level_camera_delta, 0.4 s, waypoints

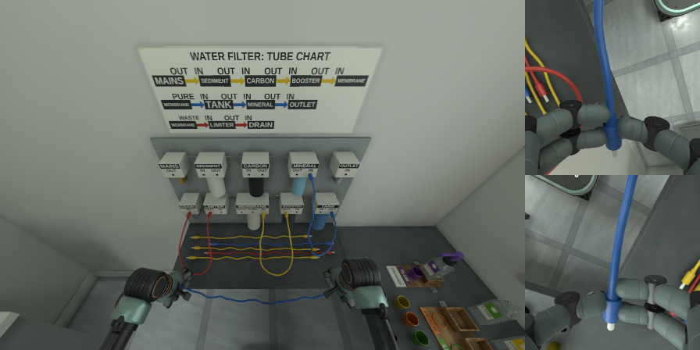R 265 729 207, 3 99 11, -48 -8 87, 6, tips 0 -13 129, 12 10 130, -12 11 131. L -292 735 216, 3 97 26, -42 24 -88, 5, tips 0 12 130, 12 -9 130, -12 -11 131. Base. Head 0 41. Camera 861, 0 66 76, 100 0 0

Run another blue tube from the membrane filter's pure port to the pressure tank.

R546468521494467492494t500517489i500487493m500484491 L565474535516527496495t500483488i500512493m500516491 B500501500 E502505
